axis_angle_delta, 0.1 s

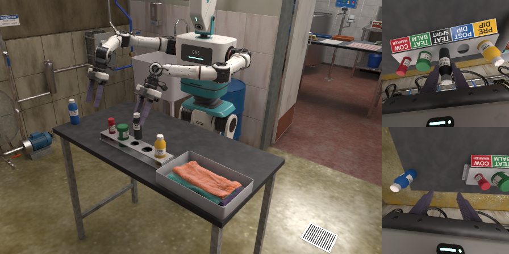R 654 -303 176, 32 -8 -95, 21 98 -1, 72. L 652 4 155, 49 -6 -87, 13 99 0, 38. Base. Camera 1620 909 791, -76 -48 -45, -55 84 3

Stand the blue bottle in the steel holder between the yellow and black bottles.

right position: -0.3 -5.2 0.0; rotation: -0.20 -0.75 -0.63 3.9
left position: 2.1 -0.6 -0.3; rotation: -0.21 -0.39 0.90 1.2; gripper: 3.0
base: 0.0 0.0 0.0
